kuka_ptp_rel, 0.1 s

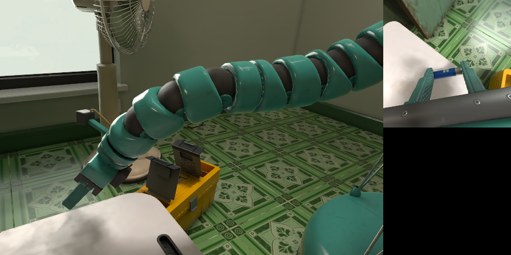R joints -66 16 20 8 3 -18 35, 762 164 328, 64 4 -77, 9 -100 2, 49. Torso joints 234. Camera 471 554 663, 17 -91 -39, -98 -21 5

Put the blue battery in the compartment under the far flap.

PTP_REL {A1 1.71, A2 -1.36, A3 0.43, A4 1.88, A5 2.85, A6 -1.43, A7 -1.29}
GRIP(38.9)
